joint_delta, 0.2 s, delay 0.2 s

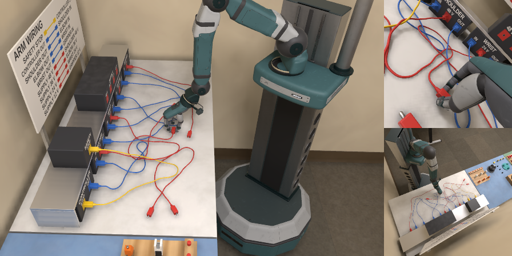R joints 44 53 126 -36 4, 398 -298 816, 3 2 -100, 69 -72 0, 5, tips 15 32 125, 16 59 126, 6 43 69. Torso joints 717. Base. Camera 1208 478 1814, -58 -48 -66, -65 76 1

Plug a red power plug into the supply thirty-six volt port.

R478505497486287495t502505499i501495499m500500499 B500500500
